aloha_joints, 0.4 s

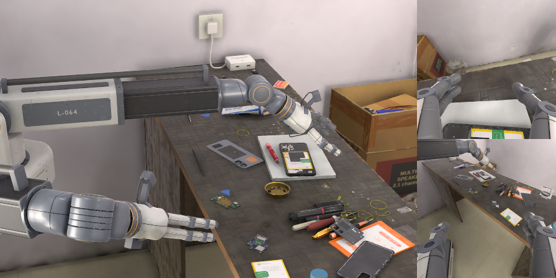R joints 12 100 70 59 -92 4, 578 -69 168, 23 82 -52, 97 -21 10, 126, tips 0 -75 146, 12 74 147, -12 74 147. L joints 28 90 206 6 -37 77, 781 545 66, 73 33 -59, 34 -94 -9, 90, tips 0 55 145, 12 -52 147, -12 -53 147. Torso joints 440. Camera 944 -1046 875, -26 85 -46, 95 30 1
[0.492, 1.574, 0.206, 0.101, -0.644, 1.337, 0.72, 0.000, 0.055, 0.145, 0.012, -0.052, 0.147, -0.012, -0.053, 0.147, 0.209, 1.747, 0.070, 1.024, -1.606, 0.065, 1.00, 0.000, -0.075, 0.146, 0.012, 0.074, 0.147, -0.012, 0.074, 0.147, 0.440]

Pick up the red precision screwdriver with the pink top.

[0.495, 1.631, 0.189, 0.098, -0.701, 1.342, 0.71, 0.000, 0.054, 0.145, 0.012, -0.053, 0.147, -0.012, -0.053, 0.147, 0.209, 1.747, 0.070, 1.024, -1.606, 0.065, 1.00, 0.000, -0.075, 0.146, 0.012, 0.074, 0.147, -0.012, 0.074, 0.147, 0.440]
